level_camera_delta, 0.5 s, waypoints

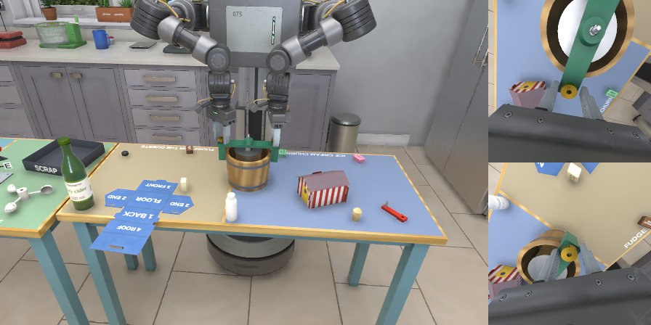R -77 525 1027, 0 100 0, -70 0 71, 39. L 114 524 1016, 0 100 0, -5 0 100, 41. Base. Camera 702, 0 52 85, 100 -1 0

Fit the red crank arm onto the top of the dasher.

R499491499500500500502 L501490499500500500501 B500500500
